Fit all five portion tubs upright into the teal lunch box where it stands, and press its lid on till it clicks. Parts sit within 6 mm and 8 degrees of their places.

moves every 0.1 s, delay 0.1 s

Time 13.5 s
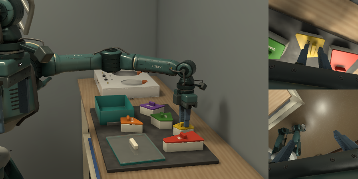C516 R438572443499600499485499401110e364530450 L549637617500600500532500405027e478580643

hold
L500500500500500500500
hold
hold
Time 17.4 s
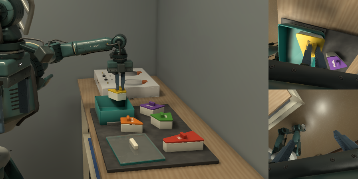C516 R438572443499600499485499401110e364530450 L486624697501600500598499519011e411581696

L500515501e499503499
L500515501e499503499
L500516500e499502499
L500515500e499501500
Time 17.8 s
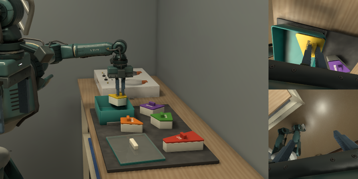C516 R438572443499600499485499401110e364530451 L486631697501600500598499518011e411582696

L499513500
L499509500
L500506499
L500503499
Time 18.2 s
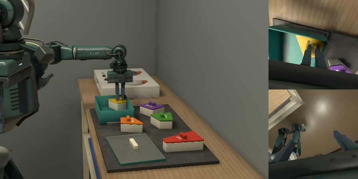C516 R438572443499600499485499401110e364530450 L486636697501600500598499518011e410583696

L500501500
L500501500
hold
L500501500500500500516
hold
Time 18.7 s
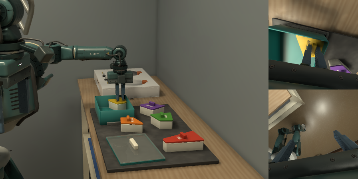C516 R438572443499600499485499401110e364530450 L486636697501600501598499518011e410582696

hold
hold
L500499500
L500495500
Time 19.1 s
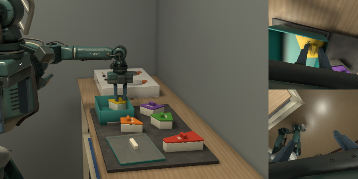C516 R438572443499600499485499401110e364530450 L486636697501600501598499518027e410583696

L500489500
L501483497
L501480492
L503485479500501500500
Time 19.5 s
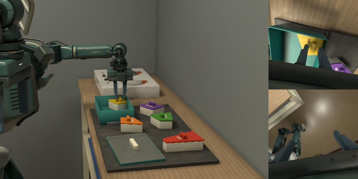C516 R438572443499600499485499401110e364530450 L486631696501600500598499518027e411582696

L506493465500502500500
L508499449500504501500
L509500438500505500500
L510500431500505500500
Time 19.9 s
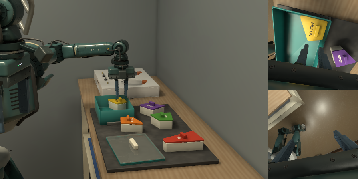C516 R438572443499600499485499401110e364530450 L488628683501600501599499515027e414581695

L510500431499504500500
L510501431499504500500
L510500434500504500500e540490486
L508500444500504501500e538489485
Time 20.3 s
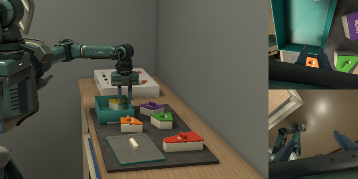C516 R438572443499600499485499401110e364530450 L493628650501600501600499508027e432578691

L506500456499503500500e530490486
L504501474499502500500e518496491
L502500487
L501500496
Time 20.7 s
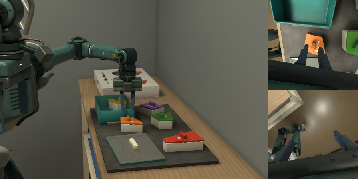C516 R438572443499600499485499401110e364530450 L495628634501600501600499504027e441575687

hold
hold
L500506500
L500512500
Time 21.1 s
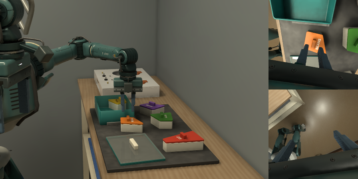C516 R438572443499600499485499401110e364530450 L495628634501600500600499504027e441576686

L500516500
L500516501
L500514501
L500511500
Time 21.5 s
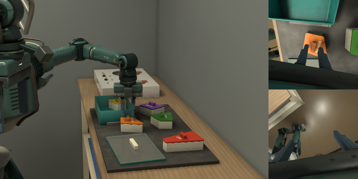C516 R438572443499600499485499401110e364530450 L495634634501600500600499504027e441577686

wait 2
L500500500
hold
L500500500500500500473
hold
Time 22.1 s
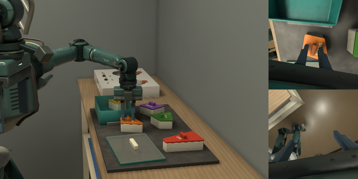C516 R438572443499600499485499401110e364530450 L495637634501600500600499504027e442578686

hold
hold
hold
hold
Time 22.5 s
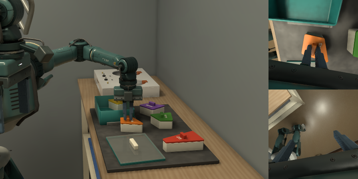C516 R438572443499600499485499401110e364530450 L495637634501600500600499504012e441578686

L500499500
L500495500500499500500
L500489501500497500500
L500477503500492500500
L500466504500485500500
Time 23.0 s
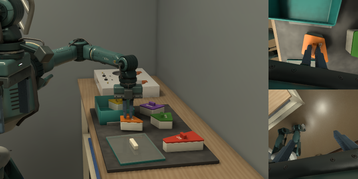C516 R438572443499600499485499401110e364530450 L495632634501600500600499509012e441577687

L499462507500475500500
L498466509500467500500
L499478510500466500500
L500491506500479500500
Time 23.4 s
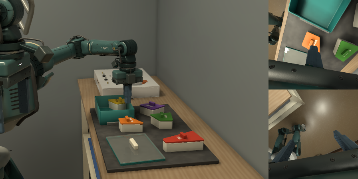C516 R438572443499600499485499401110e364530450 L495619638501600500587499549000e439575688

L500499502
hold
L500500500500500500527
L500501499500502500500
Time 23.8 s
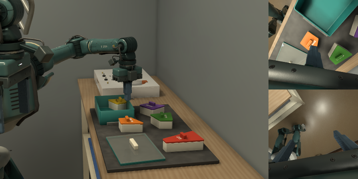C516 R438572443499600499485499401110e364530450 L495618638501600500584499555000e439575688

L500504498500504500500
L500510495500511500500
L500516492500517500500
L499519490500521500500
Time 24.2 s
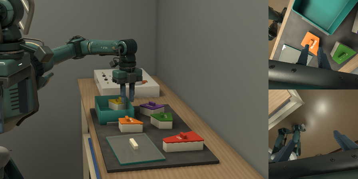C516 R438572443499600499485499401110e364530450 L495621637501600500589499546027e439575688

L499519490501521500500
L499514493500515500500
L500508496500508500500
L500503498500503500500
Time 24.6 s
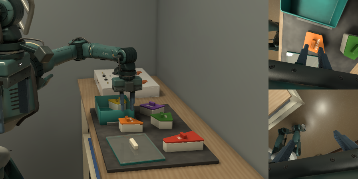C516 R438572443499600499485499401110e364530450 L495628633501600500598499522027e441576687

hold
hold
L499506501
L499512501
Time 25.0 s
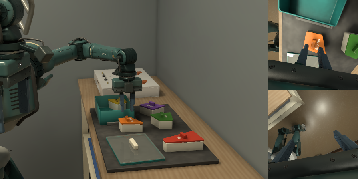C516 R438572443499600499485499401110e364530450 L495628633501600501598499520027e441577686

L499517500
L500517500
L500515500
L500510500500501500500
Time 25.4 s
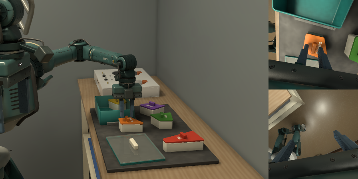C516 R438572443499600499485499401110e364530450 L494635633501600501598499520027e441578687

L500506500
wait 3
L500499500500500500473
hold
L500500500
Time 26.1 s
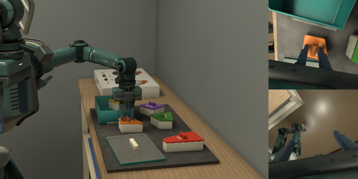C516 R438572443499600499485499401110e364530450 L494637633501600501598499519027e441579687

hold
hold
hold
hold
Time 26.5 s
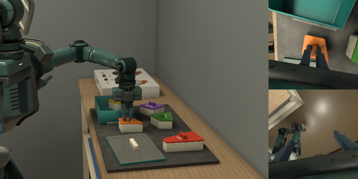C516 R438572443499600499485499401110e364530450 L494637633501600501598499519012e441579687

hold
L500497500500499500500
L500493500
L500483501500495500500
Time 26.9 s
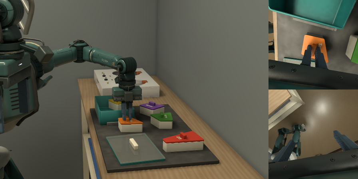C516 R438572443499600499485499401110e364530450 L494636633501600501598499520011e441579687

L500471504500488500500
L500463507500479500500
L499462509500469500500
L499470511500462500500e493492503
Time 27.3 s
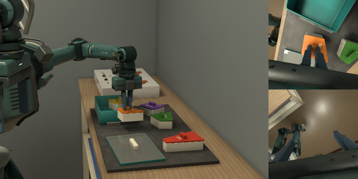C516 R438572443499600499485499401110e364530450 L494623636501600500588499548011e440576687

L499482512500459500500
L499492513500458500500
L499497513500458500500
L499499513500457500500
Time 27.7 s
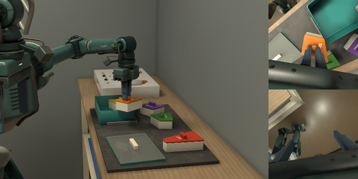C516 R438572443499600499485499401110e364530450 L494618640501600500552499586011e437575688

L499500512500457500500
L498500512500457500500
L498500512501458500500
L499500513501458500500
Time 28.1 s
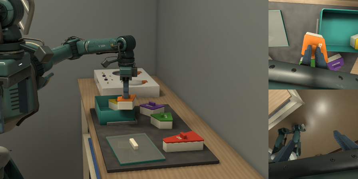C516 R438572443499600499485499401110e364530450 L493618645501600500492500600011e434576690

L499500513500457500500
L499499512500457500500
L499499512500457500500
L499500513500457500500
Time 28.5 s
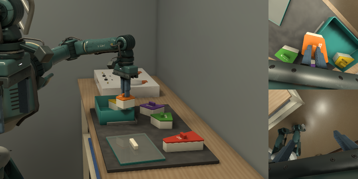C516 R438572443499600499485499401110e364530450 L493618651501600501435500576011e431577691

L498500513500457500500
L498499512500458500500
L499499512500459500500
L499500511500462500500
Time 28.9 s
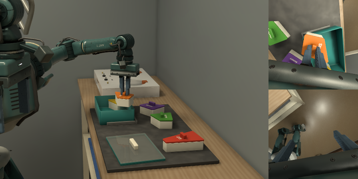C516 R438572443499600499485499401110e364530450 L492618657501600500401501517011e427578692

L499500509500469500500
L500499506500478500500
L500499504500488500500
L500500502500495500500
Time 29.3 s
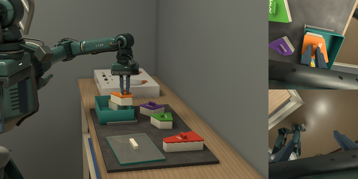C516 R438572443499600499485499401110e364530450 L492618660501600500401501483011e426579693

hold
hold
hold
L500503499
L499508499501500501500
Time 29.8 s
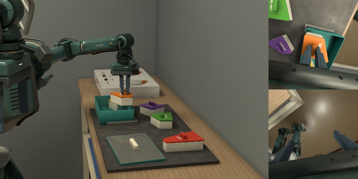C516 R438572443499600499485499401110e364530450 L492618660501600500402501482011e425579693

L499511500
L500512499500500500500
L501512499
L501513499
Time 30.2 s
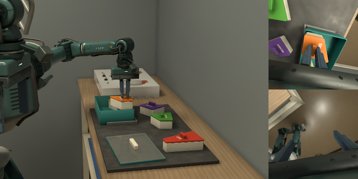C516 R438572443499600499485499401110e364530450 L492623660500600501402500482011e425579693

L501513499
L500515500
L500516500
L500516500
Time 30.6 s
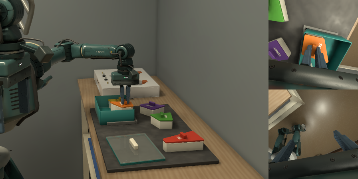C516 R438572443499600499485499401110e364530450 L492629659500600501402500482011e425580693

L500515500
L500513500
L500510500
L500506500
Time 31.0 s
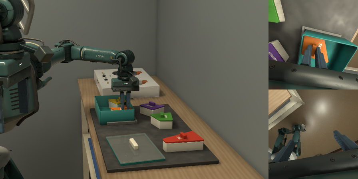C516 R438572443499600499485499401110e364530450 L492635659500600501402500482011e425580693

hold
hold
L500501500500500500516
hold
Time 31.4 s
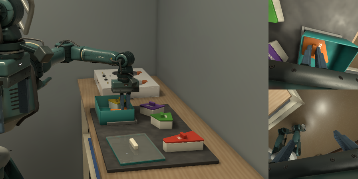C516 R438572443499600499485499401110e364530450 L492636659500600501402500482012e425580693

hold
hold
L500499500
L500495500
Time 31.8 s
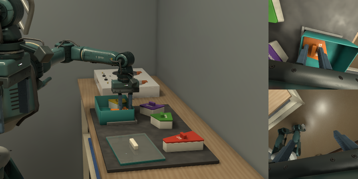C516 R438572443499600499485499401110e364530450 L492637659500600501402501482027e425580693

L500489500
L502482499
L506478498
L516484494500502500500
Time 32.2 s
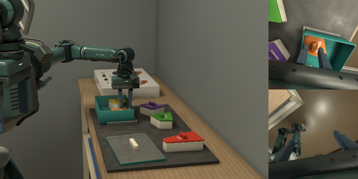C516 R438572443499600499485499401110e364530450 L493630659501600501402501482027e426580693

L528493490500504500500
L540499485500506500500
L548501482500507500500e546495478
L552501481500507500500e548493473
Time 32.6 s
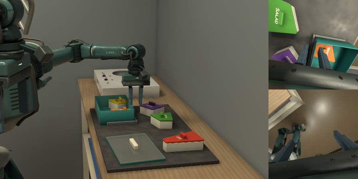C516 R438572443499600499485499401110e364530450 L508628653500600500401500490027e441579687

L552500481500507499500e547497470
L545500484500506499500e539498471
L535501487500505499500
L521500493
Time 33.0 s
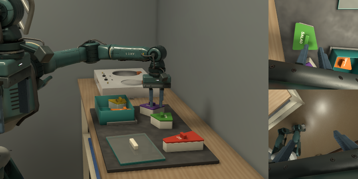C516 R438572443499600499485499401110e364530450 L526628647500600500400500498027e455578677

L510500496
L504500499500501500500
hold
hold
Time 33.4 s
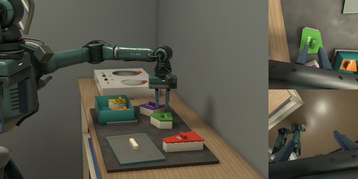C516 R438572443499600499485499401110e364530450 L530628645500600500400500500027e460577673

hold
L500506500
L500512500
L499517500
L500517500
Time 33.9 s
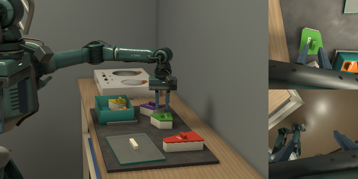C516 R438572443499600499485499401110e364530450 L530631645500600500400500500027e460579673

L500514500
L500510500
L500505500
hold
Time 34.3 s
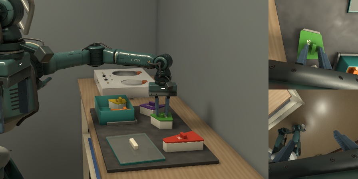C516 R438572443499600499485499401110e364530450 L530637645500600500400500500027e460580673

hold
L500500500500500500473
hold
hold
hold
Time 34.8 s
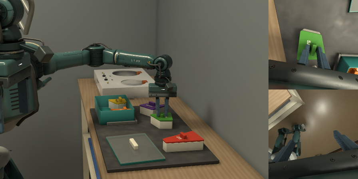C516 R438572443499600499485499401110e364530450 L530637645500600500400500500017e460580673

hold
hold
hold
L500495500
L499489501500501500500
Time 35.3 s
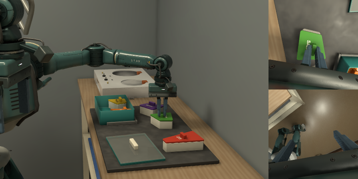C516 R438572443499600499485499401110e364530450 L530636645500600500400500500011e460580673

L496477503500505499500
L492466506500511499500
L486462511500521500500
L479465516500530501500
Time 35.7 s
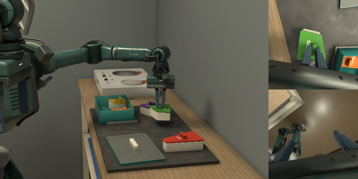C516 R438572443499600499485499401110e364530450 L527626647501600500401501511011e458578675

L474477520500536500500
L472488521500540500500
L471495522500541500500
L471498522500541501500
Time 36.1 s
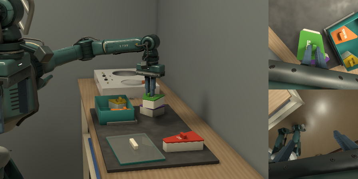C516 R438572443499600499485499401110e364530450 L517618655501600500420501560011e449576682

L470500522500542500500
L470501522500542500500
L470500522501542500500
L471499522501541501500
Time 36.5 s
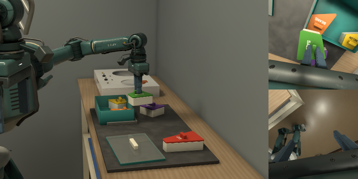C516 R438572443499600499485499401110e364530450 L502618666501600501476500597011e432578691

L471499522500542501500
L471500522499542501500
L471500522500542500500
L471500522500542500500
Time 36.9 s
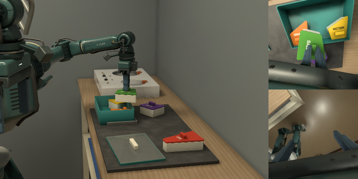C516 R438572443499600499485499401110e364530450 L492618674500600500528500596011e423579694

Re499500500 L471499522500542500500e468507504
L471499522500541500500
L472500521500541500500
L472500521500540501500
